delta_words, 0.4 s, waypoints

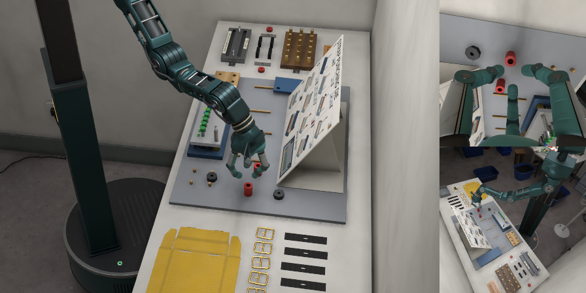R 57 1257 1263, -1 100 1, -86 -1 52, 33, tips 0 -25 153, 21 12 153, -21 12 152. Base. Camera 1358, -1 68 73, 100 2 0

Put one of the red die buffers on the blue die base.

R right 4 down 57 near 7 cw 2 tipright 1 open 1t500500500i500500500m500500500 B500500500
